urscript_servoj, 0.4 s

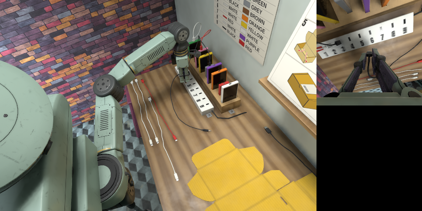R joints -86 103 83 72 79 101 28, 622 453 125, -1 0 -100, -28 -96 1, 14. Torso joints 596. Base. Camera 425 -255 798, 3 66 -75, 94 -27 -20
servoj([-1.4963, 1.7969, 1.4534, 1.2546, 1.3867, 1.7595, 0.4926])
rq_move(225)
set_torso([0.596])
set_base([0.000, 0.000, 0.0000])

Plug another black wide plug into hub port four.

servoj([-1.3660, 1.7929, 1.4686, 1.0531, 1.4565, 1.7797, 1.3098])
rq_move(244)
set_base([0.000, 0.000, 0.0001])
